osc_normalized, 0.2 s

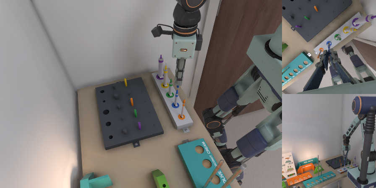R 394 9 155, 0 0 -100, -23 -97 0, 8. Base. Camera 538 466 608, -1 -67 -75, -99 9 -6

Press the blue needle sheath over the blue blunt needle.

[0.000, 0.001, -0.098, 0.001, 0.002, 0.203, 1.00, 0.000, 0.000, 0.000]
